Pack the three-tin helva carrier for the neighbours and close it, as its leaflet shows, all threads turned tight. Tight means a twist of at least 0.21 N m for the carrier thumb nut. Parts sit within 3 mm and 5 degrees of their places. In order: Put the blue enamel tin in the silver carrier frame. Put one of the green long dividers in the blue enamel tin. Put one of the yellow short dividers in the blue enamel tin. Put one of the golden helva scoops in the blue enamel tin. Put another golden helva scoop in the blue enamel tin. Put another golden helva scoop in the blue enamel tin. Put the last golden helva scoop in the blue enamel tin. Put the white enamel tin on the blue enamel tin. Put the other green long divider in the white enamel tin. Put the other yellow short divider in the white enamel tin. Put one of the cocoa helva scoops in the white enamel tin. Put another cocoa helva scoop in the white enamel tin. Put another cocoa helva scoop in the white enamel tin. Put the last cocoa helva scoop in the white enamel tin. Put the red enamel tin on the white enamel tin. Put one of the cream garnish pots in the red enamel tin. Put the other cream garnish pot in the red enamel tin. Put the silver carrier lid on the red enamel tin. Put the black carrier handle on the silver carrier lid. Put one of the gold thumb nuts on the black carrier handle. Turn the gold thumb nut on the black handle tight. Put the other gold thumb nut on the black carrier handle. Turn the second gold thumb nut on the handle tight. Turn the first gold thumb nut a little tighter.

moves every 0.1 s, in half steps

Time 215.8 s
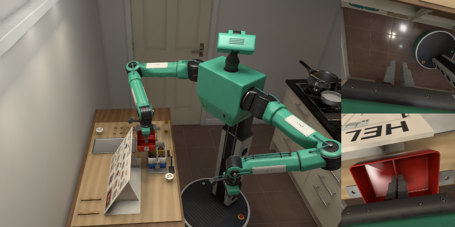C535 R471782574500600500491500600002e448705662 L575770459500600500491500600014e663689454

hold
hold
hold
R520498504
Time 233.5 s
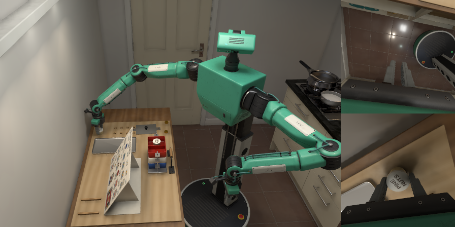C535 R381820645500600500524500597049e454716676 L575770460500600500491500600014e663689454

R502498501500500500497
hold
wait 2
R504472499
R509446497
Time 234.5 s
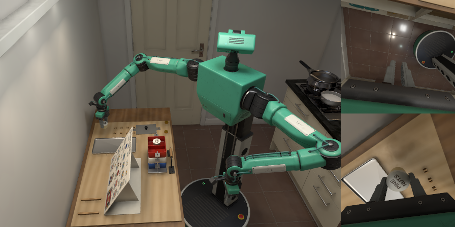C535 R394800640499600500530500595048e458704690 L575770460500600500491500600014e663689454

R606424458498520499500e530460558
R608428457501524498500e527472546
R610428458501526498500
R610430458499528497500
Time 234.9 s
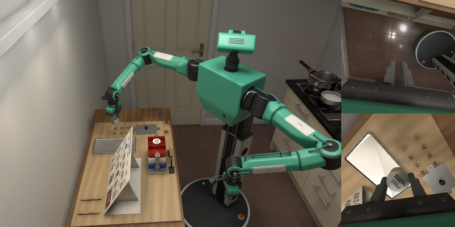C535 R417785631500600500546500589048e465697702 L575770460500600500491500600014e663689454

R611430456498530499500
R610432453500530500500
R608440444501532498500
R607450436501532498500
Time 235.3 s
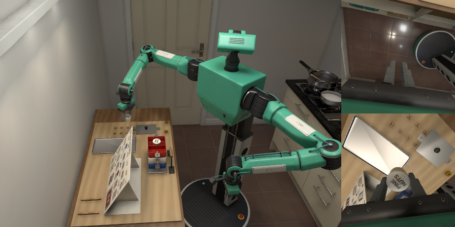C535 R439772620499600500565500576048e468695707 L575770460500600500491500600014e663689454

R603462422501532498500e467490460
R600472412501530498500e455490437
R594484404498528499500e447496418
R591492401498528499500e445500403
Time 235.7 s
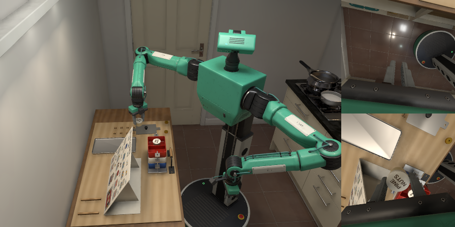C535 R460767601499600500580500560048e460693695 L575770460500600500491500600014e663689454

R587496398500526500500
R585498397500524500500
R585502397498522499500
R582506402498518499500e466510369
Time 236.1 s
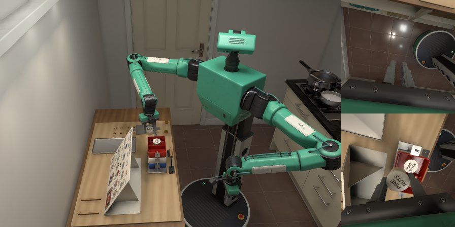C535 R478767579500600500589500546048e449695669 L575770459500600500491500600014e663689454

R571514418498512499500e478508378
R556524436498508499500
R535534463
R516534484
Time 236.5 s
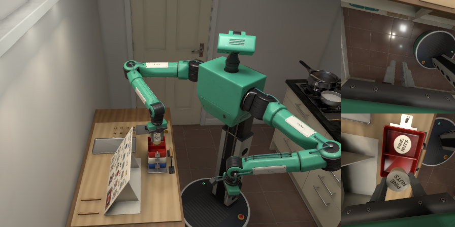C535 R488773567500600500591500541048e446698649 L575770459500600500491500600014e664690454

R504524499
hold
R501500503
hold
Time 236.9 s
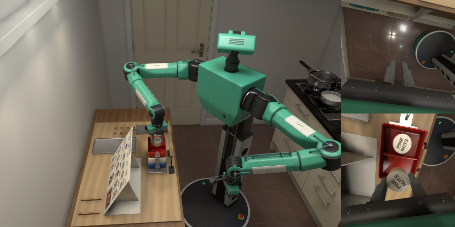C535 R488775567500600500591500541048e446700647 L575770459500600500491500600014e664690454

hold
hold
R498498506
hold
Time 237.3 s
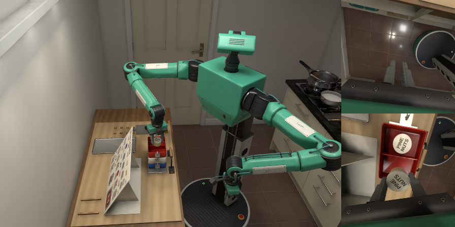C535 R488775567500600500591500542048e446700648 L575770459500600500491500600014e664690454

hold
hold
R499520504
R499542504
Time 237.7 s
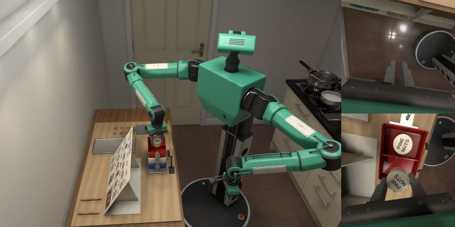C535 R488778567500600500591500542048e446701648 L575770459500600500491500600014e664690454

R501558504
R499558502
R499550502500500500500
R501540503
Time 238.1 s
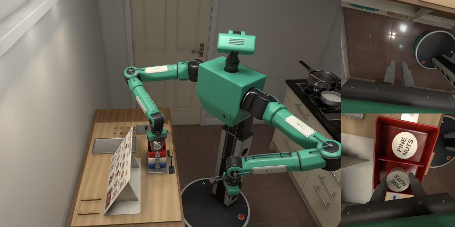C535 R487790567500600500591500541048e447707646 L575770459500600500491500600014e664690454

R503530503
R501520503
R499510502
hold
R501502503
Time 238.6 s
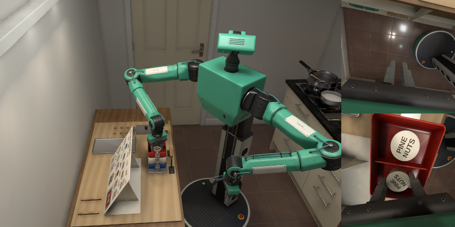C535 R487793567500600500591500542048e447710646 L575770459500600500491500600014e664690454

hold
R501502503500500500508
hold
hold
hold
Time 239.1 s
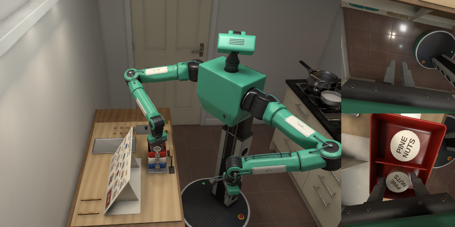C535 R488794567500600500591500542056e447710646 L575770459500600500491500600014e664690454

hold
hold
R499476502e498482499
R499452502e497472503
R501438503e496466505
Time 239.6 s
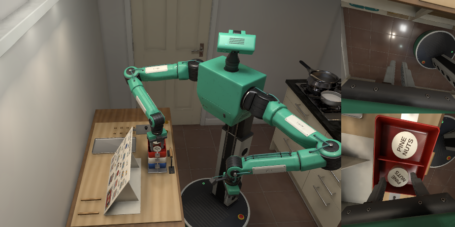C535 R487787567500600500591500542056e447707646 L575770459500600500491500600014e663689454

R501440503e496470505
R501460503e497478503
hold
R499498502
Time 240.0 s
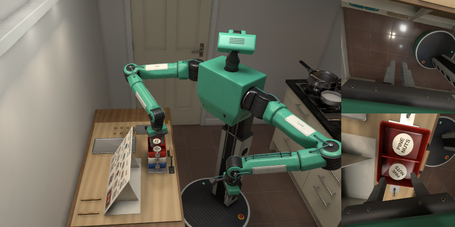C535 R488781567500600500591500542056e446702647 L575770459500600500491500600014e663689454

hold
R501496504
R501482511500504500500
R499468523500510500500
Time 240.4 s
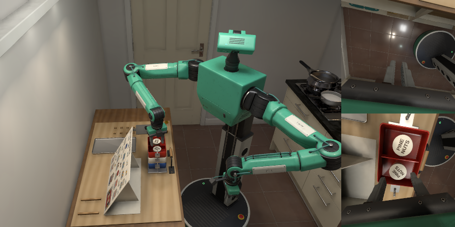C535 R487779568500600500592500540056e446702648 L575770459500600500491500600014e663689454

R497462543500524500500
R495464561500536500500
R495476568500538500500
R494490563500532500500
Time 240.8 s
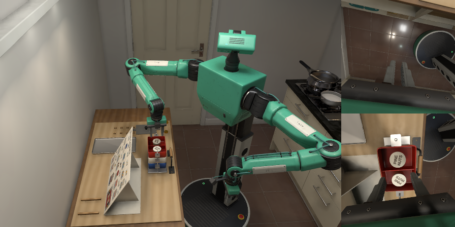C535 R486772580500600500599500517056e448699661 L575770460500600500491500600014e663689454

R496506545500522500500
R498518527500512500500
R500516513
hold
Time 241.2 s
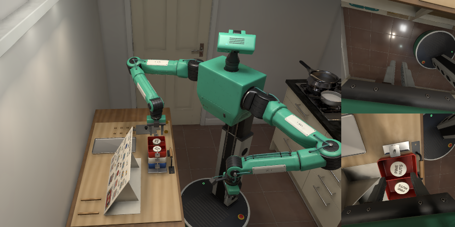C535 R486775585500600500600500509056e449700668 L575770459500600500491500600014e663689454

hold
hold
R501476503
R501454503
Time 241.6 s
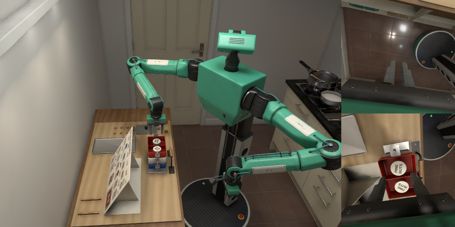C535 R486772585500600500600500509056e449700668 L575770459500600500491500600014e663689454

R502448501e499470497
R502458501
R501474503
hold
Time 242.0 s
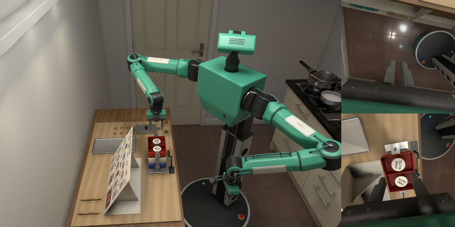C535 R486765585500600500600500509056e449695669 L575770459500600500491500600014e663689454

hold
hold
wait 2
B500499491
B499498476
